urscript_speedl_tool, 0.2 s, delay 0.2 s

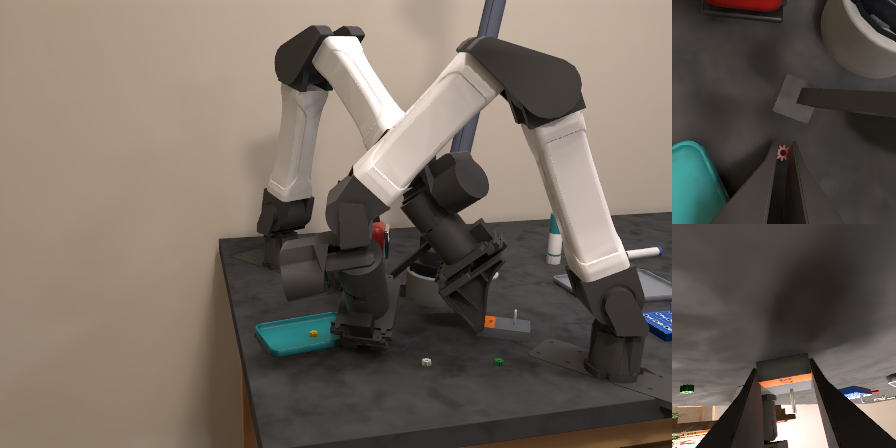R 202 374 850, 63 76 -17, 26 -1 97, 39. L 67 371 869, 16 81 56, 97 -1 -26, 10. Camera 392, 0 27 96, 100 -1 0

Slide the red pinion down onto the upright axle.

speedl(in_tool([0.000, 0.000, 0.000, 0.00, 0.00, 0.00]), a=5) # right
rq_move(155) # right
speedl(in_tool([-0.016, 0.068, -0.238, 0.00, -0.06, 0.71]), a=5) # left
rq_move(253) # left
